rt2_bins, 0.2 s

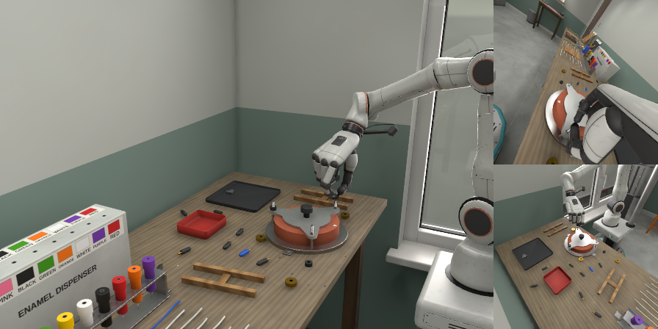R 474 -34 96, 2 6 -100, 32 95 6, 3, tips 24 50 155, 25 83 158, 9 64 89, -14 61 80, -31 59 72. Base. Camera 46 1217 648, 48 -81 -33, -86 -50 -1

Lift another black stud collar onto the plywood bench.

0 139 126 130 128 128 128 254 128 128 128 128 128 128 128 128 128 128 128 128 128 128 128 128 128 128
